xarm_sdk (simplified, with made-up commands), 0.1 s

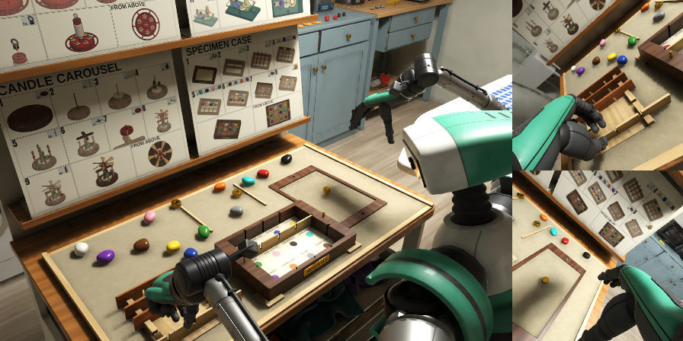R 497 -255 185, 2 1 -100, 100 1 2, 96, tips 15 -12 123, 21 106 124, 4 106 125, -13 107 122, -28 104 102. L 444 435 62, 0 -1 -100, -100 8 0, 11, tips 15 -34 124, 24 -60 126, 7 -60 125, -10 -40 66, -22 -39 60. Base. Camera -51 763 709, 60 -62 -50, -72 -70 1
right.set_servo_cartesian([497.3, -254.9, 185.5, 179.1, -0.4, 90.5])
right.set_gripper_position(850)
right.move_thumb(15.0, -12.1, 123.1)
right.move_index(21.1, 105.7, 124.2)
right.move_middle(4.0, 106.3, 125.3)
right.move_ring(-12.5, 106.8, 121.6)
right.move_little(-28.2, 104.4, 102.2)
left.set_servo_cartesian([444.1, 435.4, 62.4, 179.9, -0.9, -94.6])
left.set_gripper_position(102)
left.move_thumb(14.8, -33.6, 124.5)
left.move_index(24.2, -60.3, 125.7)
left.move_middle(6.7, -59.9, 125.3)
left.move_ring(-10.1, -39.8, 66.2)
left.move_little(-21.5, -38.8, 59.6)
base.move(0.0, 0.0, 0.0)

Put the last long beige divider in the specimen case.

right.set_servo_cartesian([497.2, -254.9, 185.5, 179.1, -0.4, 90.5])
right.move_thumb(14.9, -11.9, 123.1)
right.move_index(21.1, 105.6, 124.2)
right.move_middle(3.9, 106.2, 125.3)
right.move_ring(-12.6, 106.7, 121.6)
right.move_little(-28.2, 104.3, 102.2)
left.set_servo_cartesian([443.6, 435.0, 60.0, 179.8, -0.2, -94.6])
left.set_gripper_position(101)
left.move_thumb(14.8, -33.4, 124.5)
left.move_index(24.2, -60.4, 125.7)
left.move_ring(-10.1, -39.7, 66.1)
left.move_little(-20.8, -39.0, 59.6)
